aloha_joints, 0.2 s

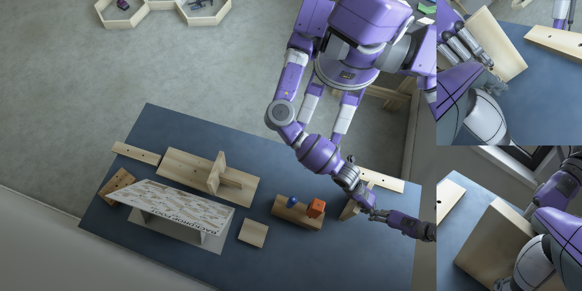R joints 103 5 -97 78 85 -42 -11, 475 175 92, 0 0 -100, 15 99 0, 44, tips 15 17 124, 21 76 126, 4 76 125, -12 77 122. L joints 79 45 -50 57 99 -93 -103, 508 309 61, 0 0 -100, 27 96 0, 96, tips 15 12 123, 21 -106 124, 4 -107 125, -13 -107 121. Torso joints 424. Base. Camera 874 -142 1194, -35 -22 -91, -37 92 -8
[1.371, 0.792, -0.873, 0.997, 1.726, -1.617, -1.793, 1.00, 0.015, 0.012, 0.123, 0.021, -0.106, 0.124, 0.004, -0.107, 0.125, -0.013, -0.107, 0.121, 1.795, 0.095, -1.698, 1.354, 1.480, -0.738, -0.189, 0.45, 0.015, 0.017, 0.124, 0.021, 0.076, 0.126, 0.004, 0.076, 0.125, -0.012, 0.077, 0.122, 0.424, 0.000, 0.000, 0.000]

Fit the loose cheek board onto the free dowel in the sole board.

[1.370, 0.791, -0.873, 0.996, 1.726, -1.617, -1.794, 1.00, 0.015, 0.011, 0.123, 0.021, -0.105, 0.124, 0.004, -0.107, 0.125, -0.013, -0.107, 0.121, 1.795, 0.095, -1.697, 1.354, 1.480, -0.738, -0.189, 0.32, 0.015, 0.025, 0.124, 0.021, 0.066, 0.126, 0.004, 0.068, 0.125, -0.012, 0.068, 0.122, 0.424, 0.000, 0.000, 0.000]
